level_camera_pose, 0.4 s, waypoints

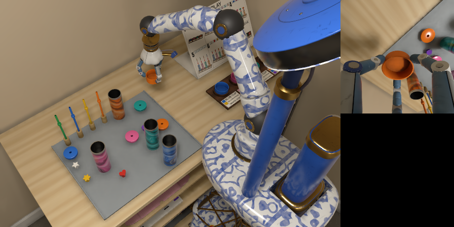R -92 1032 1021, -1 100 0, -54 0 -84, 59, tips 0 -36 146, 33 19 146, -33 19 146. Base. Camera 2084, -1 79 62, 100 2 0
R477758505499600500446500416059t500500500i500500500m500500500 B500500500

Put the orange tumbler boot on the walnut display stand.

R506761529500600500441500419045t500504499i496497499m504497499
